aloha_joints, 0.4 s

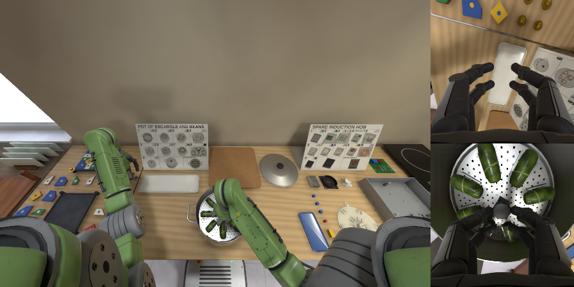R joints -38 -64 88 79 133 130 -133, 284 -41 134, -1 0 -100, 55 -83 0, 29, tips 18 -23 147, 18 22 147, -18 19 146, -18 -19 146. L joints 29 -11 73 52 118 151 -80, 453 406 191, 0 0 -100, 98 21 0, 29, tips 19 22 146, 18 -23 146, -18 -22 146, -18 22 146. Torso joints 839. Base. Head 0 49. Camera 110 1 822, 65 0 -76, 0 -100 0
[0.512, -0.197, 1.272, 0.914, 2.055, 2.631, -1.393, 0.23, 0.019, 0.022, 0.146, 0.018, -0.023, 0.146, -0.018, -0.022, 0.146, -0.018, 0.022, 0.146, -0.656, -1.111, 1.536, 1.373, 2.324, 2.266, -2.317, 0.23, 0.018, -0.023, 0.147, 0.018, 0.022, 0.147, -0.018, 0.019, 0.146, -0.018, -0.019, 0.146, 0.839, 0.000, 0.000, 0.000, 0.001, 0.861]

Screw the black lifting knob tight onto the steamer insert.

[0.512, -0.197, 1.272, 0.914, 2.055, 2.631, -1.393, 0.23, 0.019, 0.022, 0.146, 0.018, -0.022, 0.146, -0.018, -0.022, 0.146, -0.018, 0.021, 0.146, -0.691, -1.040, 1.448, 1.426, 2.283, 2.324, -1.877, 0.09, 0.018, -0.001, 0.139, 0.018, -0.007, 0.135, -0.018, -0.004, 0.136, -0.018, 0.004, 0.136, 0.839, 0.000, 0.000, 0.000, -0.002, 0.861]
